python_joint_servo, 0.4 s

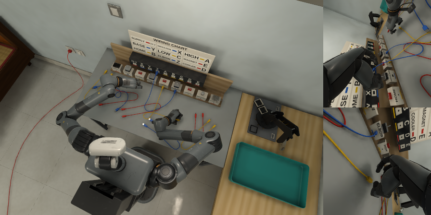R joints 74 49 -113 124 19 -98 102, 479 -148 833, 13 -53 -84, 99 0 15, 16, tips 18 24 107, 26 69 109, 6 44 74, -13 41 66. L joints 8 58 -6 133 69 -59 -40, 535 197 1006, 54 0 -84, -23 96 -15, 15, tips 18 -24 108, 26 -68 109, 6 -43 74, -13 -40 66. Torso joints 645. Base. Camera 95 -193 2108, 31 14 -94, 41 -91 0
right.servo_j([1.289, 0.848, -1.967, 2.168, 0.337, -1.714, 1.773])
right.gripper.move(0.016)
right.move_thumb(0.018, 0.024, 0.107)
right.move_index(0.026, 0.069, 0.109)
right.move_middle(0.006, 0.044, 0.074)
right.move_ring(-0.013, 0.041, 0.066)
left.servo_j([0.141, 1.009, -0.096, 2.330, 1.198, -1.034, -0.704])
left.gripper.move(0.015)
left.move_thumb(0.018, -0.024, 0.108)
left.move_index(0.026, -0.068, 0.109)
left.move_middle(0.006, -0.043, 0.074)
left.move_ring(-0.013, -0.040, 0.066)
torso.move(0.645)
base.move(0.000, 0.000, 0.000)

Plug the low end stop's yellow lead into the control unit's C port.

right.servo_j([1.261, 0.825, -1.977, 2.128, 0.320, -1.704, 1.788])
right.gripper.move(0.017)
left.servo_j([0.143, 1.009, -0.098, 2.329, 1.196, -1.034, -0.703])
left.move_thumb(0.017, -0.024, 0.108)
